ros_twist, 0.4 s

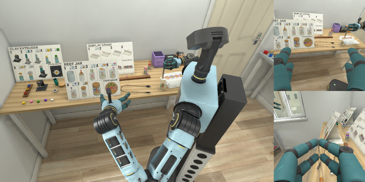R 264 -422 1081, 79 60 -13, 59 -80 -10, 0, tips 18 -9 130, 19 5 130, -19 8 131, -19 -8 131. L 410 176 1218, 26 -89 -38, -94 -32 10, 112, tips 19 66 131, 19 -66 131, -19 -66 131, -19 66 131. Base. Camera 149 661 1771, 22 -70 -68, -95 -32 3

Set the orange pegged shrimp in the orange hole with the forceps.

right_twist: {linear: {x: -0.007, y: 0.004, z: -0.019}, angular: {x: 0.00, y: 0.00, z: 0.02}}
right_gripper: {position: 0.000}
right_thumb: {thumb_x: 0.000, thumb_y: 0.000, thumb_z: 0.000}
right_index: {index_x: 0.000, index_y: 0.000, index_z: 0.000}
right_middle: {middle_x: 0.000, middle_y: 0.000, middle_z: 0.000}
right_ring: {ring_x: 0.000, ring_y: 0.000, ring_z: 0.000}
left_twist: {linear: {x: 0.000, y: 0.000, z: 0.000}, angular: {x: 0.00, y: 0.00, z: 0.00}}
left_gripper: {position: 0.112}
left_thumb: {thumb_x: 0.000, thumb_y: 0.000, thumb_z: 0.000}
left_index: {index_x: 0.000, index_y: 0.000, index_z: 0.000}
left_middle: {middle_x: 0.000, middle_y: 0.000, middle_z: 0.000}
left_ring: {ring_x: 0.000, ring_y: 0.000, ring_z: 0.000}
cmd_vel: {linear: {x: 0.000, y: 0.000}, angular: {z: 0.000}}
